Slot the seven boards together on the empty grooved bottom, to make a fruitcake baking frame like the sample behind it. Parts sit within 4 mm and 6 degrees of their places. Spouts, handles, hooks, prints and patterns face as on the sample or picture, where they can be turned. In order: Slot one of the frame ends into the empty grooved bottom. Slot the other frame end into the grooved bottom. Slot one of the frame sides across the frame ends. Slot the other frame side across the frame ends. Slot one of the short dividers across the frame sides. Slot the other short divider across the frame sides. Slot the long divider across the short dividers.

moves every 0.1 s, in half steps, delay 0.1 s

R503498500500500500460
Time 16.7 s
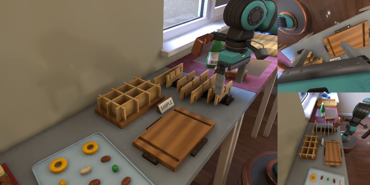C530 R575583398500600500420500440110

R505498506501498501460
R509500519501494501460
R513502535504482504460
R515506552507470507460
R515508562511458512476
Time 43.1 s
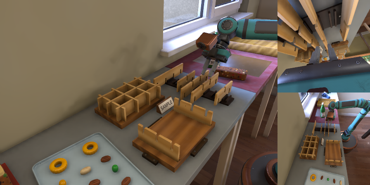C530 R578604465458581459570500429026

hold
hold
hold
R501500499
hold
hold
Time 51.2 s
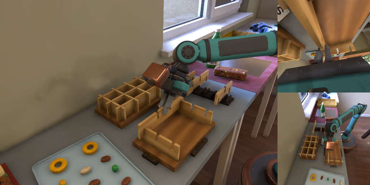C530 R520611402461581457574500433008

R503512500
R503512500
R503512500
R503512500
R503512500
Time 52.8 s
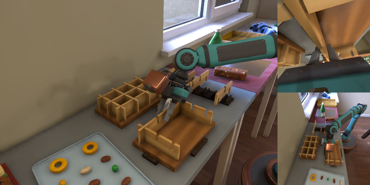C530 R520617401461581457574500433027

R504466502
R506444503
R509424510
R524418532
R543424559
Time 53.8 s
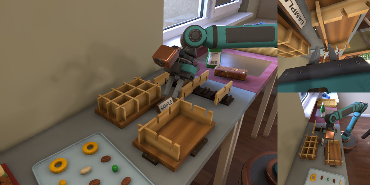C530 R530600417460581457574500433027

R586496624
R586498624
R586498624501500499500
R586498624
R586498624
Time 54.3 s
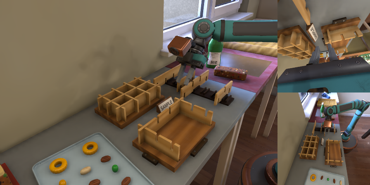C530 R546599441460581456574500433027

R586502624
R585506623
R580514614
R572522603
R558532582
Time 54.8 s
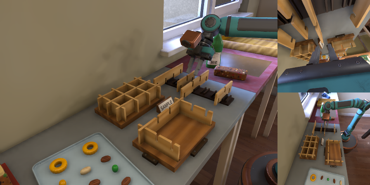C530 R561600464461581456574500433027

R544540560
R525540537
R513532518
R507520507
hold
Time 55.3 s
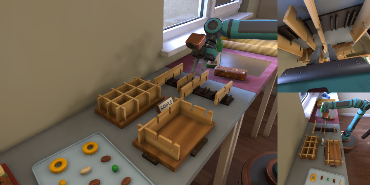C530 R569607476461581457574500433027

hold
hold
hold
R501508499
R503518500
R503534500
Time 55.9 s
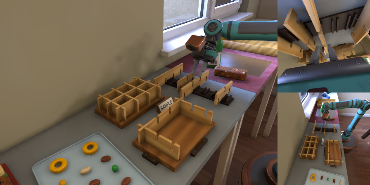C530 R569609476461581457574500433027

R503544500
R501546499
R501544499
R501534499
R503524500
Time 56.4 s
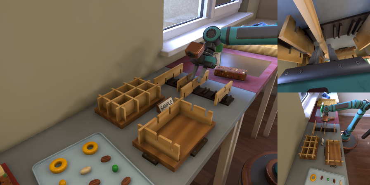C530 R569617476461581457574500433027

R503512500
hold
hold
hold
hold
R501498499500500500473
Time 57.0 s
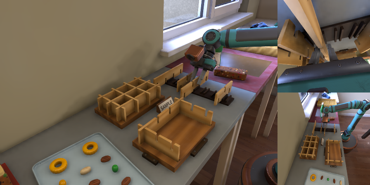C530 R569619476461581457574500433027

hold
hold
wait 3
R503486500
R503470500
R504438499
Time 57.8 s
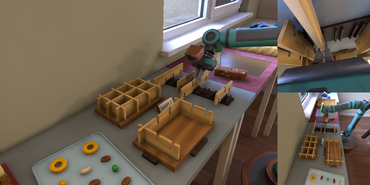C530 R569619476461581457574500433008

R502410496
R497390481
R492386461
R482402430
R474422400
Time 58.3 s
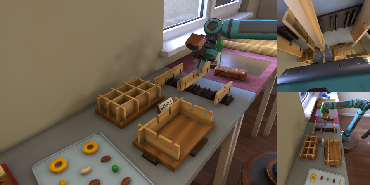C530 R568605474461581457574500433008

R466450374
R463470361
R461486357
R463492355
R462496354
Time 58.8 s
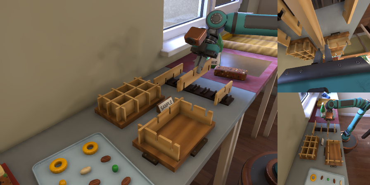C530 R562595453461582457574500433008

R462496354
R462498354
R462498354
R462498354
R462498354
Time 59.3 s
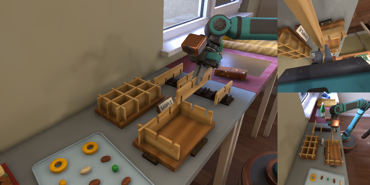C530 R554595425461582457574500433008

R462498354
R461500357
R464502362
R466506374
R474512394
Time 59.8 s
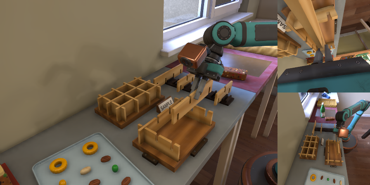C530 R547595399461582457574500433008

R480516416
R486520443
R493518466
R498512483
hold
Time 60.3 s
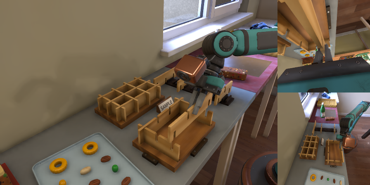C530 R542598383461581457574500433008

hold
hold
hold
R503500500
R503504500
R503508500
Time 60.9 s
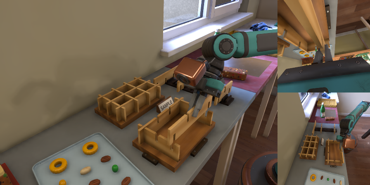C530 R542599382461581457574500433008

R503510500
R503512500
R503512500
R504514499
R504514499
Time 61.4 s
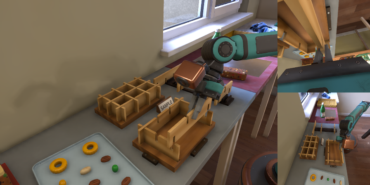C530 R542602382461581457574500433008

R504512499
R503512500
R503512500
R503514500
R503514500
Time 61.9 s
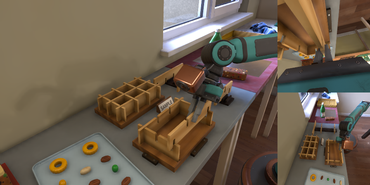C530 R542605382461581457574500433008

R503514500
R503512500
R503512500
R503512500
R501512499
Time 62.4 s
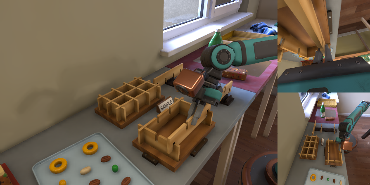C530 R542608382461581457574500433008

R501512499
R504514499
R504514499
R504514499
R503512500
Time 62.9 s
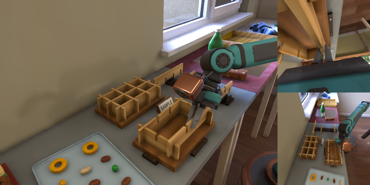C530 R542611382461581457574500433008

R503512500
R503512500
R503512500
R503512500
R503514500
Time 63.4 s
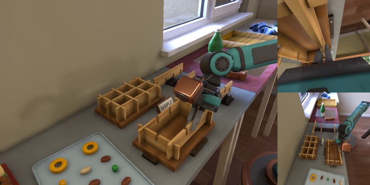C530 R542614382461581457574500433008

R503512500
R501512499
R501508499
hold
hold
R501502499500500500519
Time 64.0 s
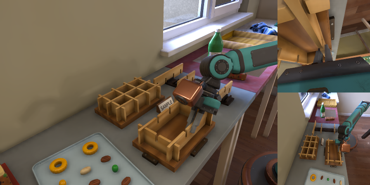C530 R542616382461581457574500433008

R501500499
R503496497
R504488499
R504478499
R503466500
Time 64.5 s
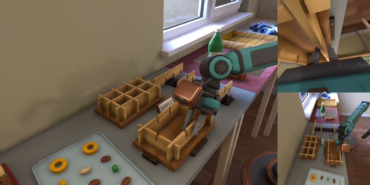C530 R542616382461581457574500433027

R506444503
R511426509
R527420530
R545424556
R567442582
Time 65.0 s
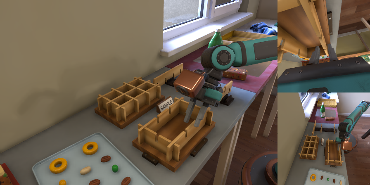C530 R543607383461581457574500433027

R580460600
R590478610
R592490613
R594494615501502499500
R595496616
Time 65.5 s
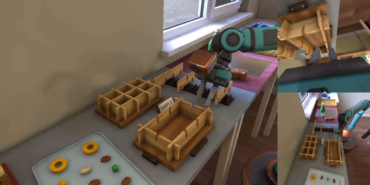C530 R556600401461581457574500433027

R595498616
R594498618
R594500618
R594500618
R594502618501502499500
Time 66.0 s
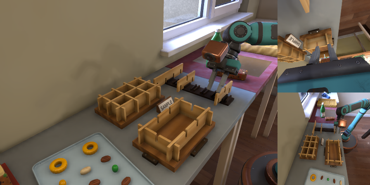C530 R573599423461581457574500432027

R594504615
R587514607
R579522596
R561534577
R545540556
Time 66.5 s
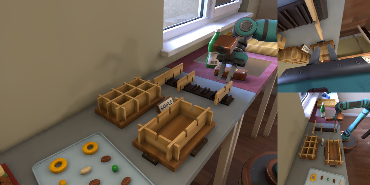C530 R590601444460581457573500432027

R528538534
R515532519
hold
hold
R501502499
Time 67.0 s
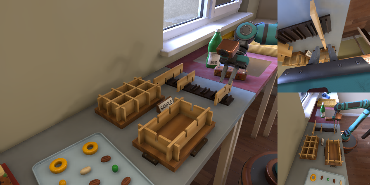C530 R596608452461581457573500432027

hold
hold
hold
R501508499
R501520499
R501534499
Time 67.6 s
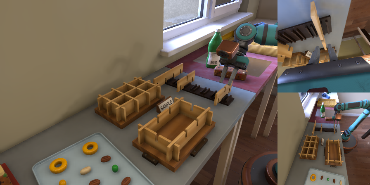C530 R596609452461582458573500432027

R501544499
R501546499
R501544499
R503536500
R503524500
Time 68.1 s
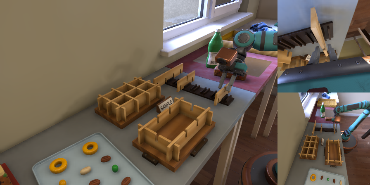C530 R595617452461582458573500432027

R503514500
hold
hold
hold
hold
R501498499503500500473
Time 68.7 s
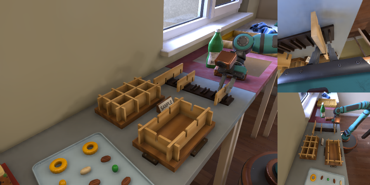C530 R596619452461582458573500432027

hold
hold
R503498497500500500500
hold
hold
R501498499
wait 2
R501486499
R501468499
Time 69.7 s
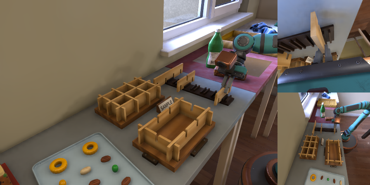C530 R596619452461582458573500432008

R501436499
R499408496500502500500
R488390487500508500500
R473388473500518500500
R453406457500530500500
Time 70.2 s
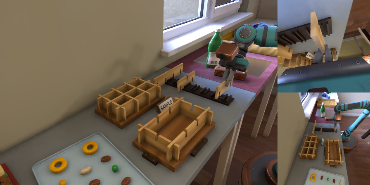C530 R595608452460582459572500431008

R436428442499542501500
R424454431500548503500
R419470425500552503500
R414484424500554503500
R413492422500554503500
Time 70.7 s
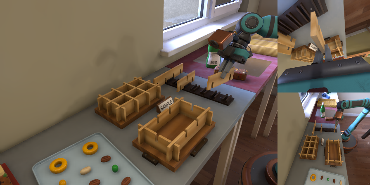C530 R584595442452583470553500415008

R412496421500554503500
R415498421500554503500
R415498421500552503500
R415498421500552503500
R415498421500552503500
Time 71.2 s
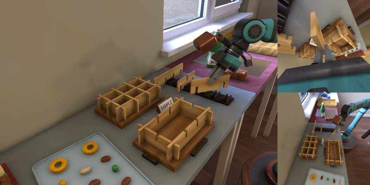C530 R567595428444582489520500402008

R416496420500554503500
R417498421500554500500
R419496423500554500500
R419496423500554500500
R420498424500554503500
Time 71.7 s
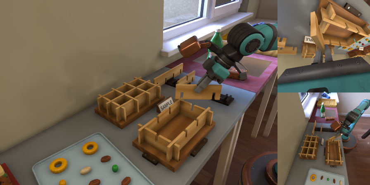C530 R551595413444582508486500401008

R422498423500554503500
R422500423500552503500
R423502424500552500500
R424508426500550500500
R434512433500546500500
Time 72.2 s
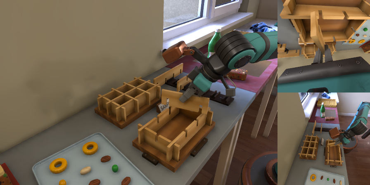C530 R536595399450582527453500412008

R446518444501538501500
R464518460
R479518474
R491512487500506500500
R497506494
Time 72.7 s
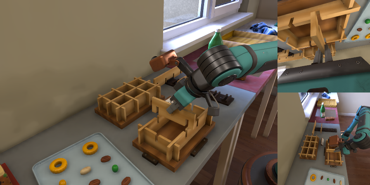C530 R525598389457582538434500425008

hold
hold
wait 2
R503498500
R503502500
R503506500
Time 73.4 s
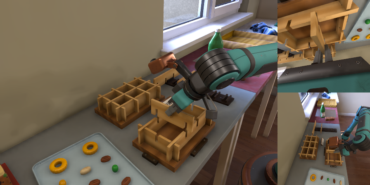C530 R525600388458582538433500426008

R504510499
R504512499
R506514500
R504514502
R503512500
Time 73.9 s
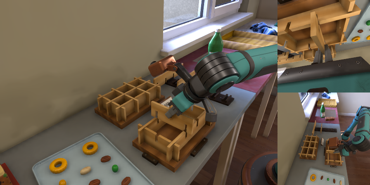C530 R525602388458582538433500426008

R503512500
R503512500
R504512499
R504512499
R504512499
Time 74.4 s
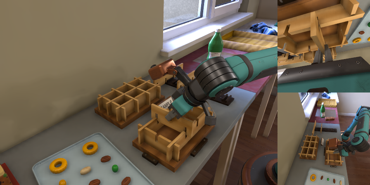C530 R525605388458582538433500426008

R503512500
R503512500
R503512500
R503512500
R503514500
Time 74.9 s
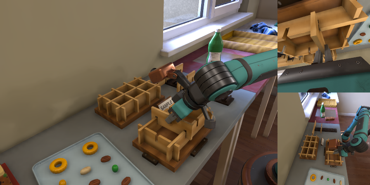C530 R525608388458582538433500426008

R503514500
R503514500
R503512500
R503512500
R503512500
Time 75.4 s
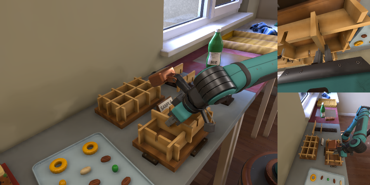C530 R525611388458582538433500426008

R504512499
R504512499
R503512497
R501512499
R501512499
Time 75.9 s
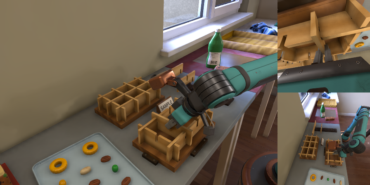C530 R525614388458582538433500426008

R503512500
R503512500
R503508500
hold
hold
R503502500500500500519
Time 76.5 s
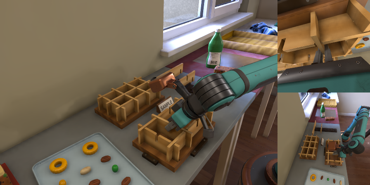C530 R525616388457582538433500426008

hold
R503498500
R503490500
R503478500
R503466500
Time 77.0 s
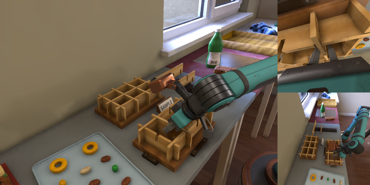C530 R525616388457582538433500426027

R503442503500498500500
R507424510500494500500
R514418533500482500500
R523424561500470500500
R530444586500458500500
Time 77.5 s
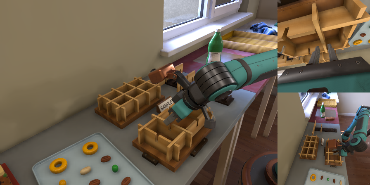C530 R525607389457582537435500424027

R536462602501452501500
R537478609501450501500
R540486612500448503500
R541492614500448503500
R543494615500448503500
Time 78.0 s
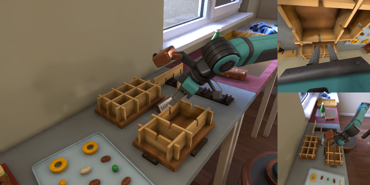C530 R531600407448582523460500408027

R543496615501448501500
R541496614501448501500
R543496612500448500500
R544496614500448500500
R544494614499448501500
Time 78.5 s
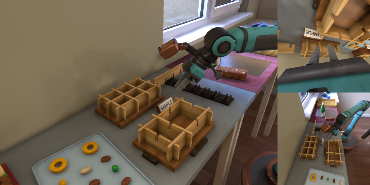C530 R538600429443582504493500400027

R544496614500448503500
R544496614500448503500
R545496615501446501500
R545496615501446501500
R547496614500446500500
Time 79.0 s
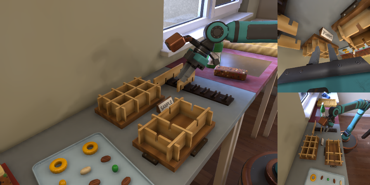C530 R546599451444581484527500404027

R547500614500448500500
R547504614500448500500
R547512611500448500500
R545520603500450500500
R537532585500458500500
